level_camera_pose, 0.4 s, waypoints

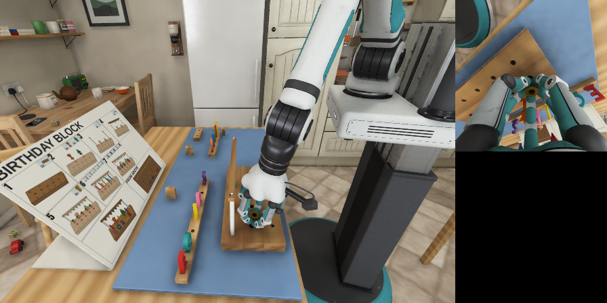R 56 402 368, -20 98 1, -98 -21 5, 11, tips 0 -15 147, 14 -5 148, 8 11 146, -8 10 147, -12 -5 147. Base. Camera 473, -1 51 86, 100 2 0
R514601342480598501402479505011t500500500i500500500m500500500r500500500l500500500 B500500500

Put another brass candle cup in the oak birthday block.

R514602342479598501402479505000t500503498i493502496m496496497r504495497l508502495
